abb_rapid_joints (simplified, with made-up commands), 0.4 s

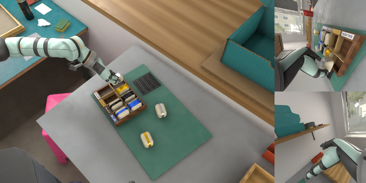R joints -47 111 74 140 -154 68 -48, 451 -253 400, 69 56 -45, 67 -73 12, 81, tips 13 -10 103, 18 89 104, 3 90 105. L joints 33 62 -29 104 87 -51 -48, 546 263 83, 60 10 -79, -16 99 1, 17, tips 12 -18 105, 13 -59 105, 6 -36 58. Torso joints 250. Base. Camera 406 -331 863, 20 52 -83, 90 -43 -6
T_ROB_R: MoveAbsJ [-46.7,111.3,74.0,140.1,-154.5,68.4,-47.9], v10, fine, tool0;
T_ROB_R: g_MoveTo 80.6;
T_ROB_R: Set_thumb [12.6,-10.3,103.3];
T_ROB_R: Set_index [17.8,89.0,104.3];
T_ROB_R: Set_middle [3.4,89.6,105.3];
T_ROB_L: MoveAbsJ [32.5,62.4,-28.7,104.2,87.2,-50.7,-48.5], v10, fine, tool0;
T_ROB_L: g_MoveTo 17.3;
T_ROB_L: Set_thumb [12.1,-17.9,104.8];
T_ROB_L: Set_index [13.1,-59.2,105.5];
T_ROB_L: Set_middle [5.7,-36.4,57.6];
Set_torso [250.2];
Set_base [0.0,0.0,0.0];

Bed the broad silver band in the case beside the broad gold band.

T_ROB_L: MoveAbsJ [31.3,60.7,-29.6,101.3,87.9,-49.3,-52.6], v80, fine, tool0;
T_ROB_L: g_MoveTo 2.5;
T_ROB_L: Set_thumb [11.9,-21.8,104.3];
T_ROB_L: Set_index [12.8,-55.6,104.2];
T_ROB_L: Set_middle [5.7,-36.4,57.5];
Set_base [0.1,-0.1,0.0];
